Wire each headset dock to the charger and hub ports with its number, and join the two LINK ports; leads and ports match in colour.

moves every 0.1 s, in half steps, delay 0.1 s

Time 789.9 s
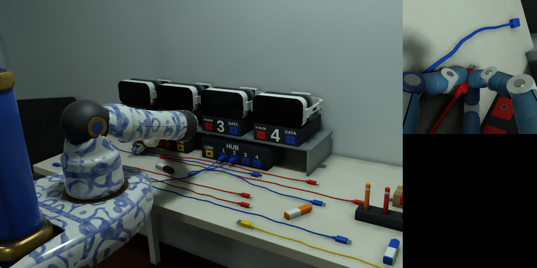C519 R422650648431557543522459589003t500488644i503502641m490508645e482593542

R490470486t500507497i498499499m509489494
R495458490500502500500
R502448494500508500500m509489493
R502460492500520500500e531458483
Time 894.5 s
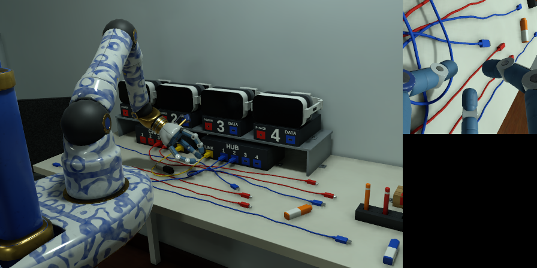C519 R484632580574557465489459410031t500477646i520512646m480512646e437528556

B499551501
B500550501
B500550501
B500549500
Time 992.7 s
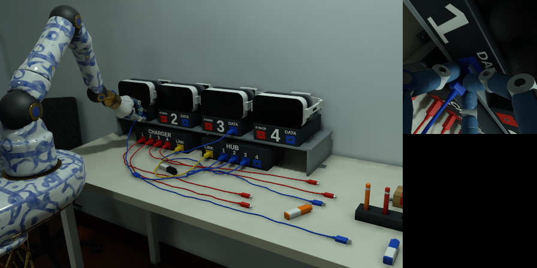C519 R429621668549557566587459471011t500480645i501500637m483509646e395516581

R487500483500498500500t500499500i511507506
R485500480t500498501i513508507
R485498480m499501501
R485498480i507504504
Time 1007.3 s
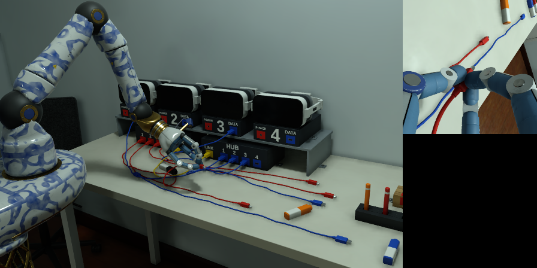C519 R487627554573557462485459410003t500487645i502501640m489507645e415514567

R421500573498480499500
R423500574500476500500i498498499m512484490
R425500575500474500500
R426500573498474499500
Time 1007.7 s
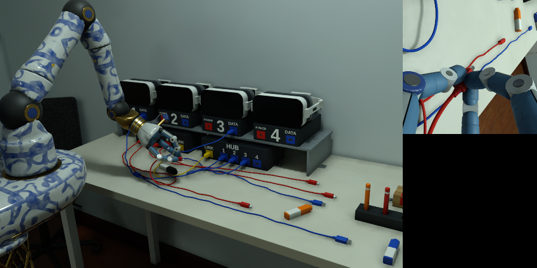C519 R470627570578557474500459409003t500487645i502501640m489507645e405512572

R426502573500476500500t499509495i504502502m507487493
R424500572501476498500
R423500569501474498500i504502502
R421500569500474500500t500507497i501501501m507491495
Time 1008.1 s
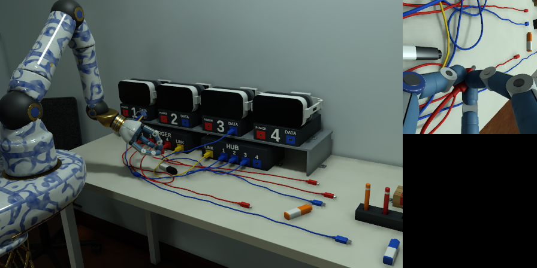C519 R453627587582556489517458411005t500487645i505502641m489507646e395512577

R419500566500474500500t500505498i502501501m505493496
R417500561501474498500
R412500556501474498500e462504513
R410500551500474500500
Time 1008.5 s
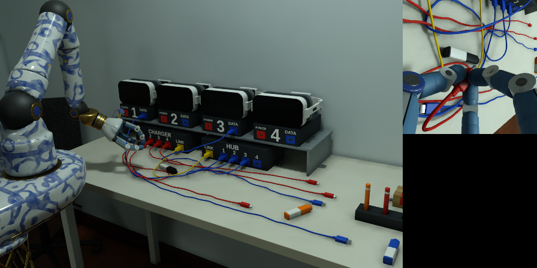C519 R435627601583555506534458416007t500486645i507503642m489507646e386513580

R407500546500474500500t500507497i499500500m506492496
R404500544501474498500t500506497i500501500m505493496
R405498545501474498500
R412498549500474500500
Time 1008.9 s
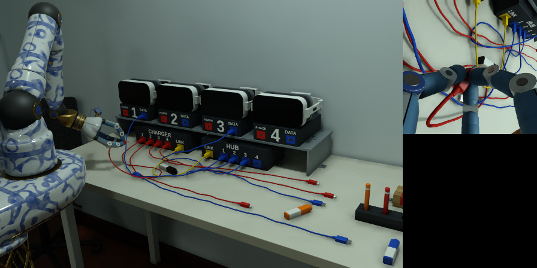C519 R413627612581554522549458424007t500487645i507504643m489507646e376514582

R426494558500474500500
R440492567501474498500
R460488577503472499500
R478486579502472501500t500506497i499499499m505491496
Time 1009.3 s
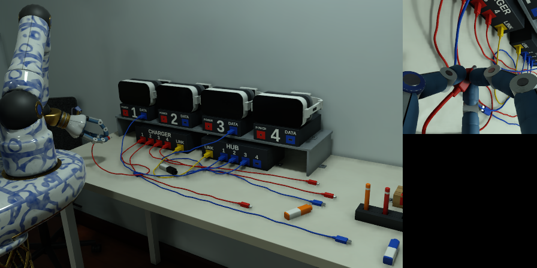C519 R398626626576553538563457435007t500487645i507504643m489508646e370515583

R491484579500474500500t500507496i497498498m507490494
R497484581501474498500t500509496i496497498m508489494
R499482582503472499500t500510495i495496497m510488492
R501482580502472501500t500511494i494496496m511487491
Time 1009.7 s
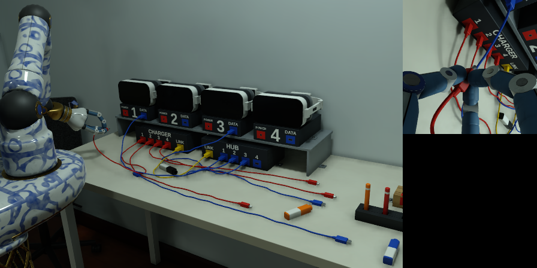C519 R395623644567553552574457448005t500487645i504503641m489507645e372515583

R503484581502474501500t499512494i494497496m512485490
R506486584502474501500
R516492587502472501500i496498497
R526498582502476501500i497498498
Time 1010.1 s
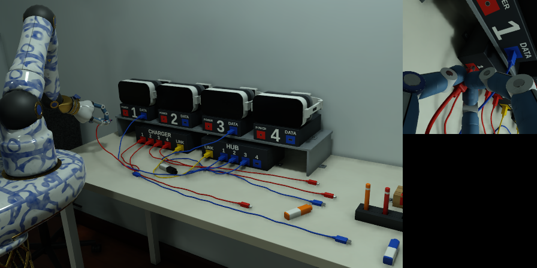C519 R395619662556552564582457463003t500487645i502501640m489507645e376516584

R533506572502484501500
R532510557
R522506530500498500500
R510502509
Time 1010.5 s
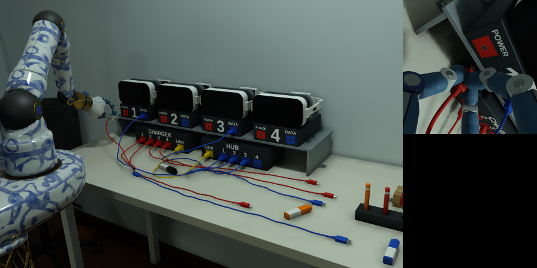C519 R401621677550552569585457471003t500487645i502501640m489507645e380521588

Rt499510494i500499500m510487492
Rt499508496i503501502m508489494
R503500499
hold
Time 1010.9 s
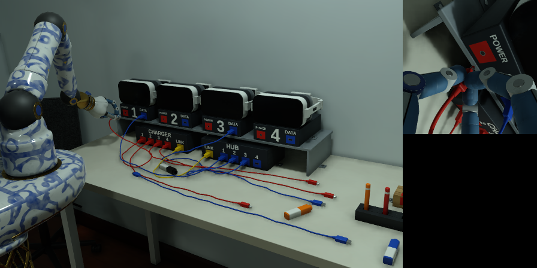C519 R401621677550552569585457471004t500487645i503501640m489507645e380521588

Rt500507497i501501501m506491495
Rt500505498i503502502m505493497
hold
hold
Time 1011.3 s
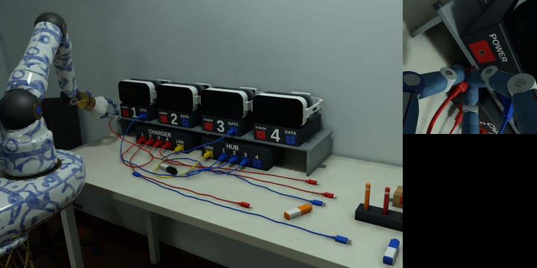C519 R402621677550552570585457471006t500487645i506503642m489507646e380521588

Ri501501500m505493496
R501498503
R504498508
R505498510
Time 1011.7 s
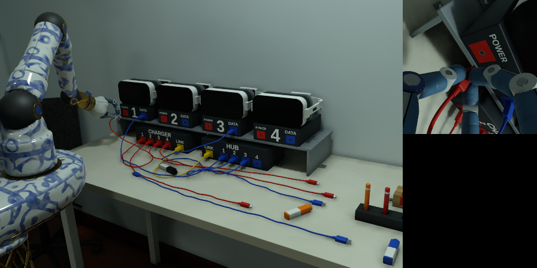C519 R402621678550552570585457471008t500487645i507504643m489507646e380521588

R507498511
R507500511
R507500511
R507498511
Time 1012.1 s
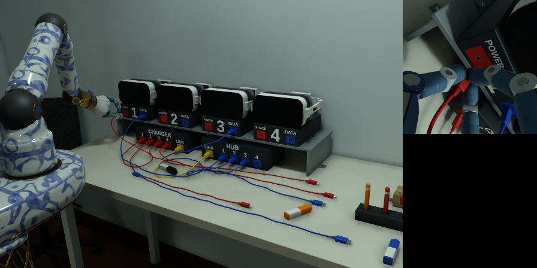C519 R403621680550552570585457471008t500487645i507504643m489507646e381522588

R507498511
R505498510
R506498508
R504498506
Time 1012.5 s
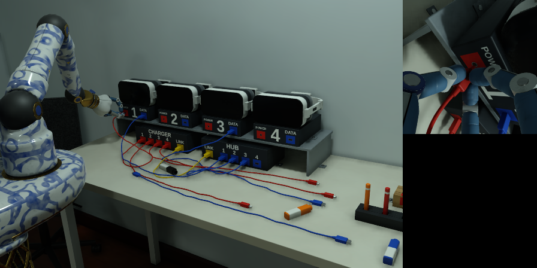C519 R405620683550552569585457471008t500487645i507504643m489507646e381523589

R504498506
R506500506t500507496i499499499m505492496
R508500507t500508496i497498498m507491495
R508500507t500509495i495497497m508490494
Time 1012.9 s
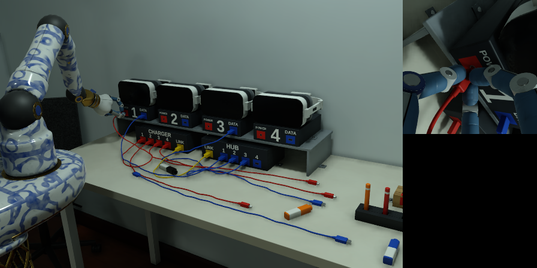C519 R405620683550552569586457471007t500487645i507504642m488507646e382524589

R510500508t500510495i494497497m510489493
R510502508t500511495i494497497m511488492
R508502507t499512494i494497497m513487491
Ri495497497
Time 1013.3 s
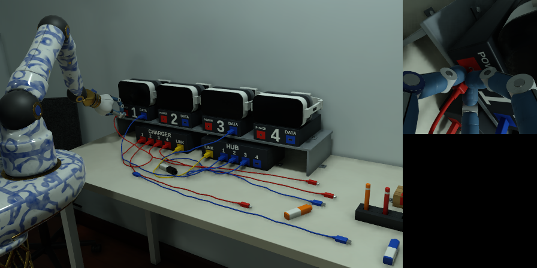C519 R406620684550552570586457471003t500488645i503501640m489507645e382524589

hold
hold
R506504502t499514492i493496494m516486488
R506504500t499516491i490494492m518485486
Rm519484486
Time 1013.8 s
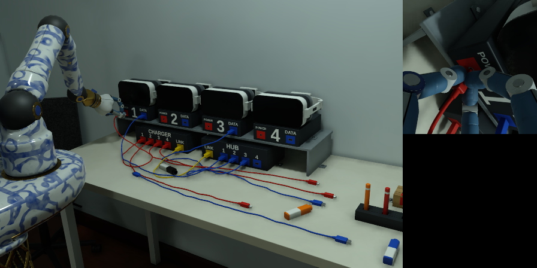C519 R406620684550552570586457471003t500488644i503501640m489507645e382524589

R507504504
R510504508t499517491
R513504511
hold
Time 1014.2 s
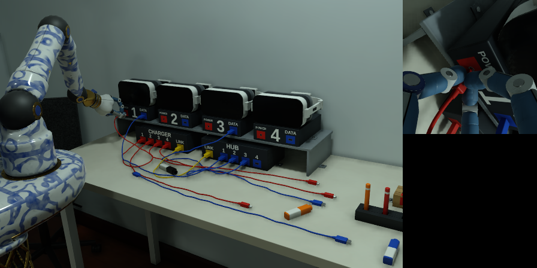C519 R406620684549552570586457471003t500488645i502501639m489506645e382524590

hold
R512504508
R513506506
R512506508
hold
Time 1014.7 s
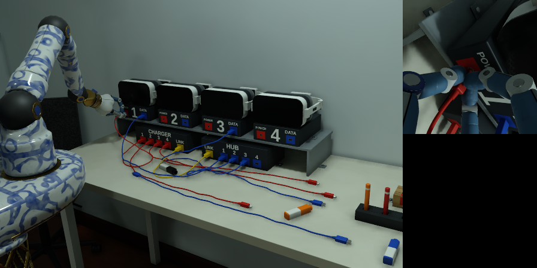C519 R406621684549552570586457471002t500487645i502500639m489506645e382524590

R510506509
hold
R511504510
R512504508
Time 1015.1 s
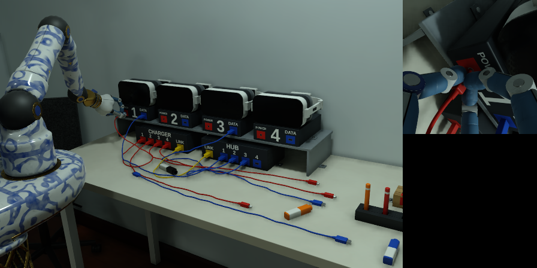C519 R406621684549552570586457471002t500488645i502501639m489506645e382524590

R509504505
R506504500t499513493i493496495m514488490
Rt500504498i498499498m505496497
Rt500499500i500500499m499500500
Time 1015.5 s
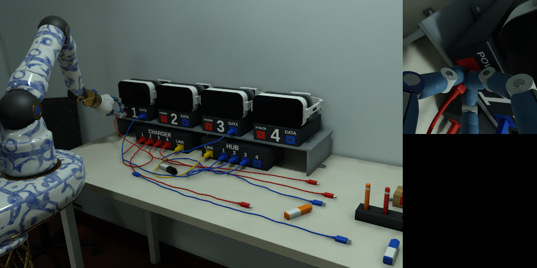C519 R406621684549552570586457471003t500487645i502501639m489506645e382524590

Rt500499500i501501500m499500500
Rt500499500i502501500m498500500
Rm499500500
R503502499
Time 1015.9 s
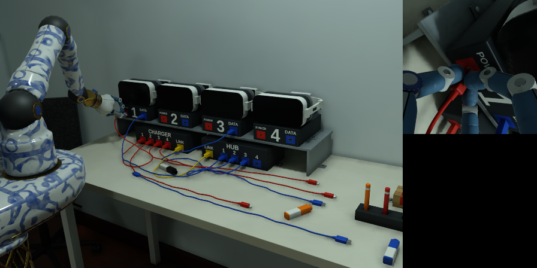C519 R407621684550552570586457471007t500485645i503501639m487507645e382524590

R501502496
R497500495t500499499i502501501m498501500
R492500487497500501500t500495500i508505504m495503500
R487498481497500503500t500493501i511507506m495503501
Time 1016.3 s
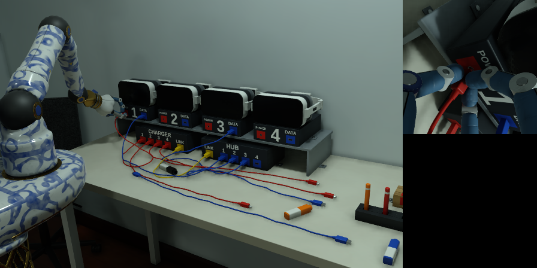C519 R406621683550552569586457471009t500483645i505502639m486508645e382524589

R485494480495500503500t500493501i511507506m496503501
R483496480494500504500t500497501i509505504
R483496480494500504500i506504503m498501501
R487496483497500503500
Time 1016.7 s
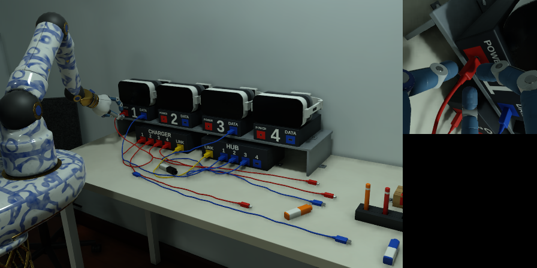C519 R403621679548556567587459472026t500477646i516509645m482511646e381520587

R491498489497500501500
hold
hold
hold
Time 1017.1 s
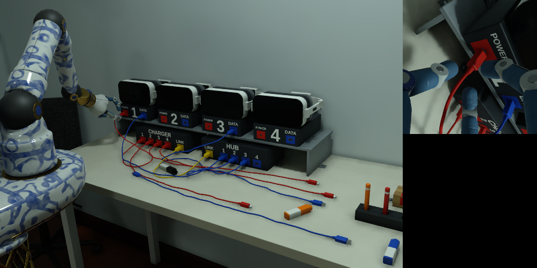C519 R401620677548557567587459473029t500477646i519511647m481511647e381519586

R501502503t500504500i496497500m505498500
R503502503
R503502503i495497500m505497500
R502500501t500504501i495498500m505497500
Rt500504501i495498500m505497500
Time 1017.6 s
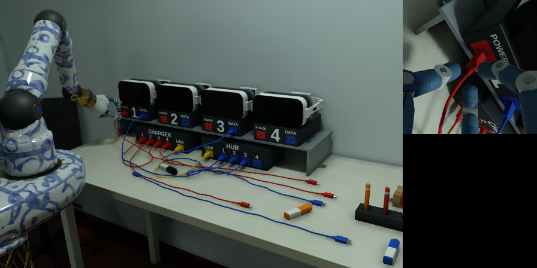C519 R402621678548557567587459473020t500481646i515508647m485509647e381519586

Rt500504500i495497500m505497500
Rt500506500i495497500m505497500
Rt500506500i495497500m505497500
Rt500505500i495497500m505497500
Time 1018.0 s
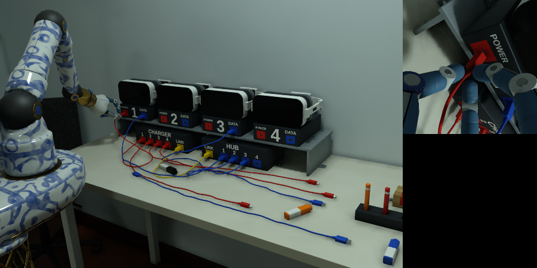C519 R402621677548557567587459473008t500487647i510506647m491505647e381519586

Rt500506500i495497500m505497500
Rt500506499i495497499m505497499
Rt500506500i494497499m507496499
Rt500507499i493496498
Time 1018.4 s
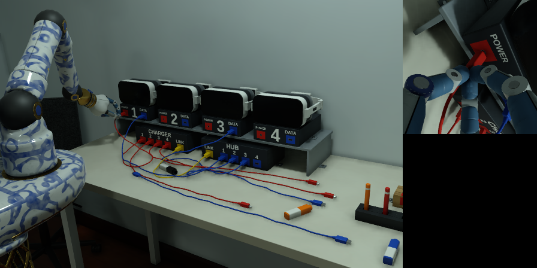C519 R402621677548557567587459473000t500492648i507504648m493504648e381519586

Rt500508499
Rt500506497i492496496m508496496
Rt500511495i487493493m514493492
Rt500511494i486492492
hold
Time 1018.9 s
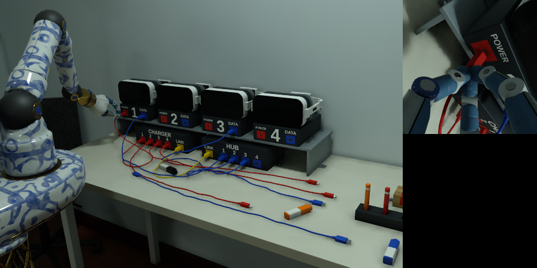C519 R402621677548557567587459473000t500494649i506504649m494503650e381519586

R504498506t500510495
R507498511
R509496511m514493492
R506496508t500510495m514493492
R506494508t500511494i485491491m516492491
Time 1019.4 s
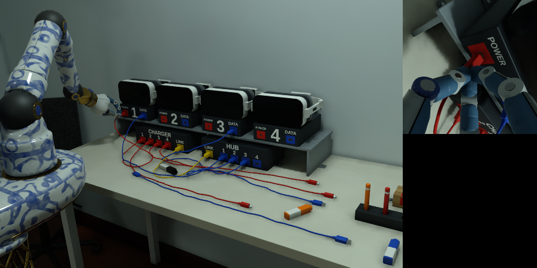C519 R403620679548558567587459473000t500494648i506504649m494502649e381520587

R506494508t500512494i484490490m517492490
R508496509t500514493i483490489m518491489
R511498512502500501500t500515492i482489488m520491487
R512498514i482489487m521491486
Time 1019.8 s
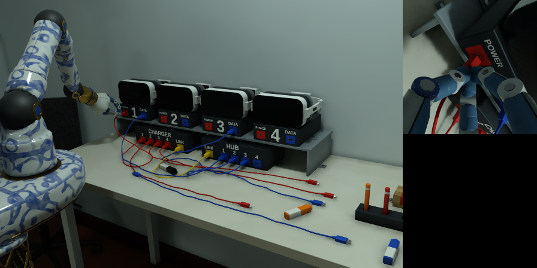C519 R403619679547558566587459474000t500493649i505503649m493501650e381519586

R514498515t500516491i481489487m522491486
R513500513
R513500513
hold
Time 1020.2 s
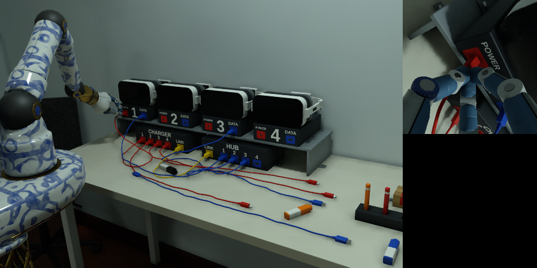C519 R403619680547558567588459474000t500493649i504504649m493501649e382520586

hold
R514500515
hold
R513500513t500514493i484490490m519492489
R510500508t500511495i489492493m515494492
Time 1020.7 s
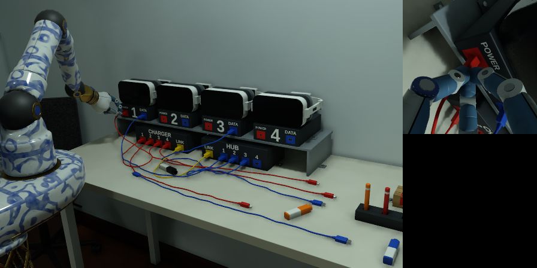C519 R403619680547558566588460474000t500493649i504503649m493501649e382519586

R504500501i488492493
R499500496i488492492
R498496493t500507496i492495494m510497494
R497494491t500506497i495496496m507499496
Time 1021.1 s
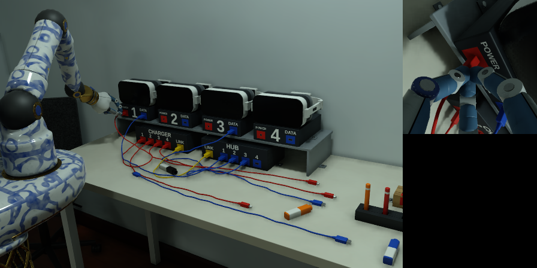C519 R403619680547558567587459473000t500493649i505503649m493501649e382519586

R495490490t500498497i503501497m499503497
R493488489t500501499i499498498m502501498
R480484472t500496499i503501498m498503498
R464478450500502500500t500492500i507503499m494505499
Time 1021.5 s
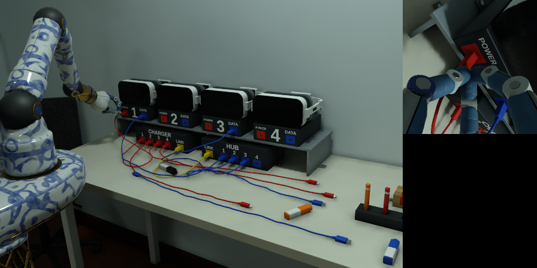C519 R402616677547557567587459473001t500492647i507505647m492504648e380516583

R455474431500508500500t500486499i512506499m489507499
R465474421498514499500t500487500i512507500m488507500
R501486420498518499500
R538496422500520500500
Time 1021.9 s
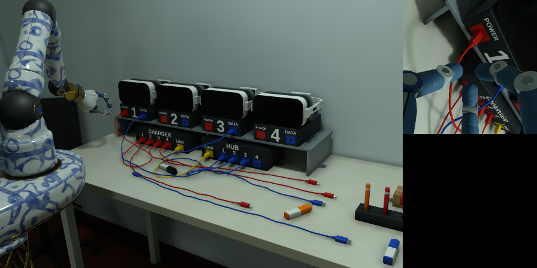C519 R394611662551557564585459468025t500479647i518510646m483510647e376507576

R560502425500522500500
R568504427498522499500
R573504431498522499500
R576504434498520499500
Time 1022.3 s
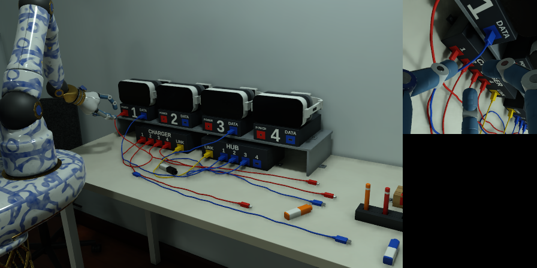C519 R407611645560557555580459455031t500477647i520512647m480512647e379504571

R577502439500520500500
R579502439500522500500
R577504443498522499500
R579504446498520499500
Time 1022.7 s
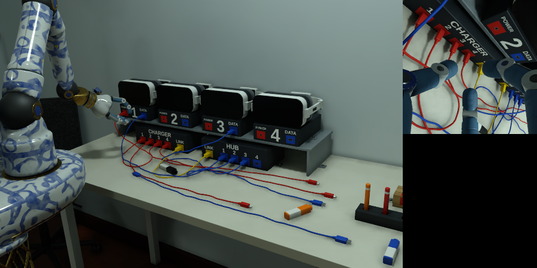C519 R425612632568558545572460443031t500477647i520512647m480512647e384502568

R581502444500520500500
R581502444501522498500
R579504446500520500500
R579504446500520500500
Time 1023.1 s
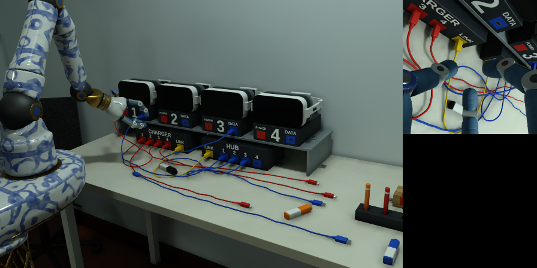C519 R443613619574557534562459433031t500477647i520512647m480512647e390501566

R576502441500520500500
R575502438498520499500e535502488
R574502436498520499500
R572502433500520500500
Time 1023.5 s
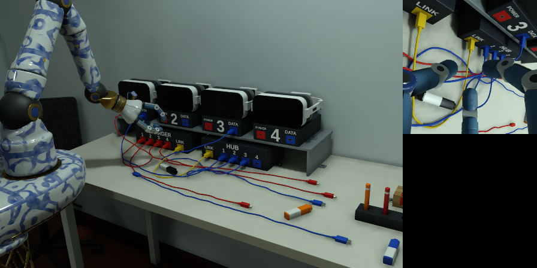C519 R460613606579557523552459425031t500477647i520512647m480512647e397502564

R568502432501520498500
R566502427501520498500
R563502424500520500500
R562502419500520500500
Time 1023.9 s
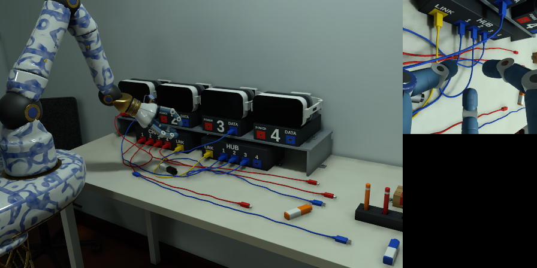C519 R475614590581557511540459418031t500477647i520512647m480512647e404502561

R559502416500520500500
R556502413500520500500
R552502412498520499500
R552504412500520500500
